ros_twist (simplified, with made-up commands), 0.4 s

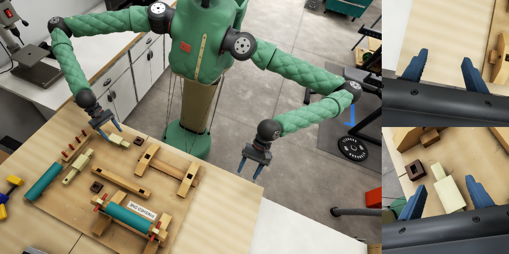R 701 -169 97, 17 66 -73, 96 -27 -3, 66. L 648 484 198, 57 1 -82, 2 -100 0, 58. Base. Camera 1084 326 1018, -54 -15 -83, -41 91 10

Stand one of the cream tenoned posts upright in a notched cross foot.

right_twist: {linear: {x: -0.003, y: -0.048, z: -0.032}, angular: {x: 0.06, y: -0.05, z: 0.54}}
right_gripper: {position: 0.066}
left_twist: {linear: {x: 0.000, y: 0.000, z: 0.000}, angular: {x: 0.00, y: 0.00, z: 0.00}}
left_gripper: {position: 0.058}
cmd_vel: {linear: {x: 0.000, y: 0.000}, angular: {z: 0.000}}
